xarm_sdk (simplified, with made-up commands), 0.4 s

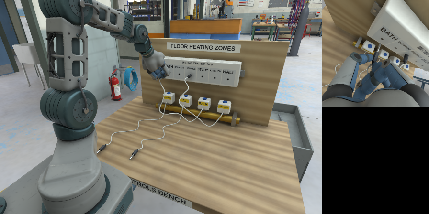R 670 1 239, 56 -20 -80, -34 -94 0, 4, tips 0 -22 160, -22 0 96, 0 1 146, 16 0 127. Base. Camera -157 -320 516, 83 34 -45, 37 -93 -3
arm.set_servo_cartesian([670.4, 1.1, 238.6, -179.8, -36.4, -20.2])
arm.set_gripper_position(21)
arm.move_thumb(0.0, -22.1, 160.4)
arm.move_index(-22.5, 0.0, 96.2)
arm.move_middle(0.0, 0.8, 146.0)
arm.move_ring(15.8, 0.0, 127.4)
base.move(0.0, 0.0, 0.0)

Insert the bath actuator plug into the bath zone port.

arm.set_servo_cartesian([673.2, 0.7, 238.4, -179.8, -36.7, -20.0])
arm.set_gripper_position(0)
arm.move_thumb(0.0, -0.2, 149.4)
arm.move_index(-23.5, 0.0, 97.9)
arm.move_middle(0.0, -16.1, 132.0)
arm.move_ring(17.8, 0.0, 125.2)
